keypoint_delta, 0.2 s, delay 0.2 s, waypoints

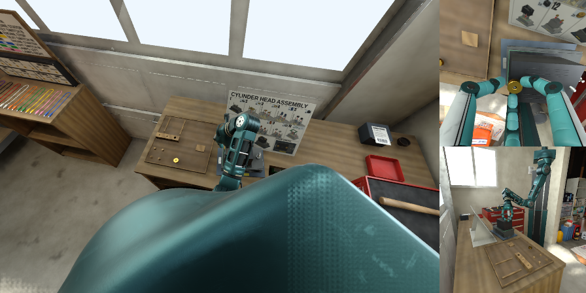R 33 680 366, 0 100 0, 88 0 -48, 31, tips 0 -24 152, 21 12 152, -20 12 152. Base. Head -39 61. Camera 1711, 0 88 48, 100 0 0

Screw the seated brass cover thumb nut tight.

R504501501493500496508500506t500500500i500500500m499500500 B500500500 E503500
